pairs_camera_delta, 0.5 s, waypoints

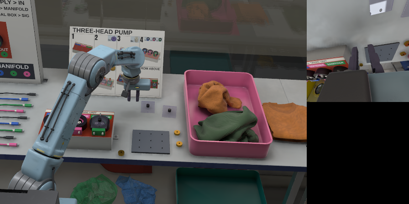R -94 -16 1764, -5 79 61, 100 3 4, 22. Camera 1177, 5 -79 -61

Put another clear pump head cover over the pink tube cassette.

position x=+63 y=+11 z=+110 rotation rx=+0.3 ry=+0.5 rz=+0.7
